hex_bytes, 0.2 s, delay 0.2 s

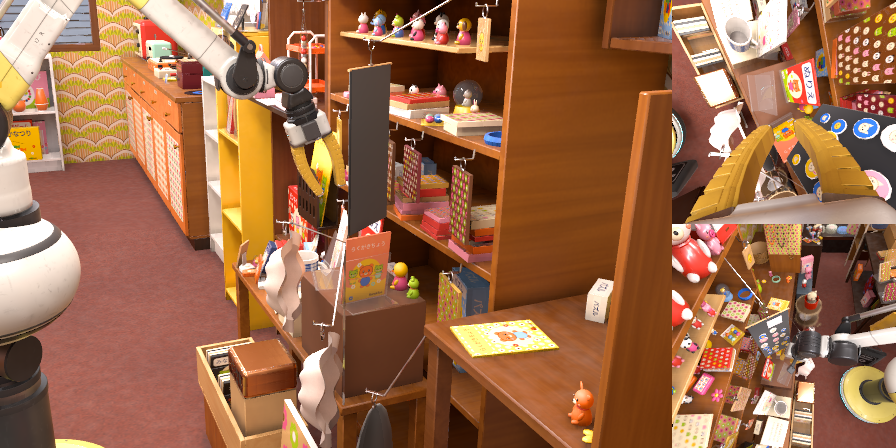R -12 408 1489, 33 94 8, 91 -34 25, 31. Camera 1295, 0 31 95, 100 0 0

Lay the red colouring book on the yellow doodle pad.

94193390F84B8167F2B87
